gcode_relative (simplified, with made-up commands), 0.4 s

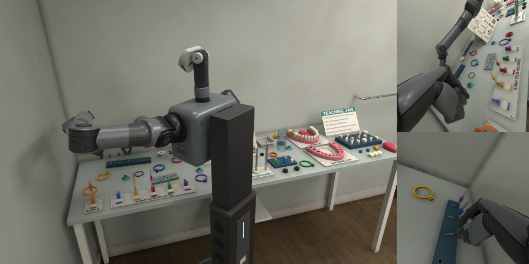R 719 -2 927, -10 11 -99, 83 56 -2, 0, tips 14 37 123, 24 56 124, 6 44 70, -13 40 62. L 468 300 1106, -1 1 -100, -35 94 1, 0, tips 24 -43 81, 23 -47 124, 6 -44 75, -13 -40 67. Base. Camera -753 868 1754, 64 -66 -40, -73 -68 -4

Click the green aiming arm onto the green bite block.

T1 G91 G1 X0.4 Y0.6 Z1.7
T1 M100 (thumb) 1.6 0.6 0.1
T1 M100 (middle) 0.0 0.1 -4.3
T1 M100 (ring) -0.1 1.0 -4.3
